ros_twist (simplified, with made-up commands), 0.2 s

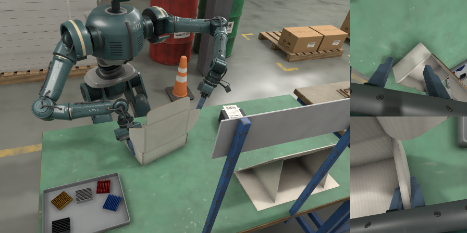R 469 -178 809, 54 -2 -84, -4 -100 0, 9. L 498 155 931, 7 -44 -90, 52 -75 41, 60. Base. Camera 1131 -572 1679, -56 51 -65, 62 78 9

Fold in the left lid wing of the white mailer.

right_twist: {linear: {x: 0.000, y: 0.000, z: 0.000}, angular: {x: 0.00, y: 0.00, z: 0.00}}
right_gripper: {position: 0.000}
left_twist: {linear: {x: 0.144, y: 0.055, z: 0.006}, angular: {x: -0.79, y: 0.84, z: 0.59}}
left_gripper: {position: 0.060}
cmd_vel: {linear: {x: 0.000, y: 0.000}, angular: {z: 0.00}}
